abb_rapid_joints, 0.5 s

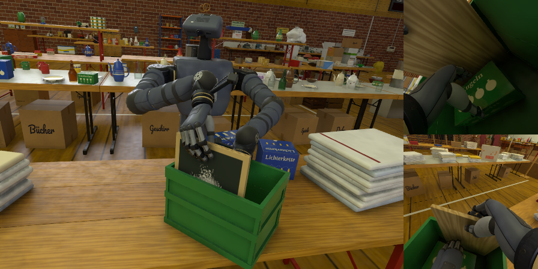R joints 81 18 -58 71 27 -85 95, 762 -130 279, 43 29 -86, 68 -73 9, 6, tips 15 38 125, 24 59 125, 3 59 129, -13 60 122, -28 61 109. L joints 81 4 -88 48 74 -39 -3, 735 -60 92, 23 1 -97, -66 74 -15, 96, tips 15 13 123, 21 -99 126, 4 -100 125, -12 -99 121, -28 -99 105. Torso joints 609. Camera 1346 -298 571, -90 22 -37, 21 98 7
T_ROB_R: MoveAbsJ [80.7,18.1,-57.7,70.5,27.3,-85.1,94.5], vmax, fine, tool0;
T_ROB_R: g_MoveTo 6.0;
T_ROB_R: Set_thumb [15.0,38.0,125.2];
T_ROB_R: Set_index [23.8,59.3,124.9];
T_ROB_R: Set_middle [2.9,58.7,128.7];
T_ROB_R: Set_ring [-12.5,60.0,121.8];
T_ROB_R: Set_little [-27.8,60.8,109.5];
T_ROB_L: MoveAbsJ [80.7,3.7,-87.6,47.7,73.7,-38.8,-2.8], vmax, fine, tool0;
T_ROB_L: g_MoveTo 96.0;
T_ROB_L: Set_thumb [15.1,12.5,122.8];
T_ROB_L: Set_index [21.1,-98.6,125.8];
T_ROB_L: Set_middle [3.8,-100.5,125.4];
T_ROB_L: Set_ring [-12.3,-99.3,121.3];
T_ROB_L: Set_little [-27.9,-99.1,104.9];
Set_torso [609.3];

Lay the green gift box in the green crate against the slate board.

T_ROB_R: MoveAbsJ [80.6,18.1,-57.7,70.4,27.3,-84.9,94.5], vmax, fine, tool0;
T_ROB_R: g_MoveTo 0.0;
T_ROB_R: Set_thumb [13.0,48.0,120.1];
T_ROB_R: Set_index [20.9,43.4,118.2];
T_ROB_R: Set_middle [4.0,47.6,123.9];
T_ROB_R: Set_ring [-12.6,58.1,121.8];
T_ROB_R: Set_little [-28.0,60.6,109.4];
T_ROB_L: MoveAbsJ [80.4,2.1,-87.0,44.9,74.5,-38.2,-4.6], vmax, fine, tool0;
T_ROB_L: Set_thumb [14.9,12.8,122.9];
T_ROB_L: Set_index [20.6,-101.0,125.9];
T_ROB_L: Set_middle [3.8,-101.6,125.6];
T_ROB_L: Set_ring [-12.3,-101.9,121.3];
T_ROB_L: Set_little [-27.8,-100.9,104.5];
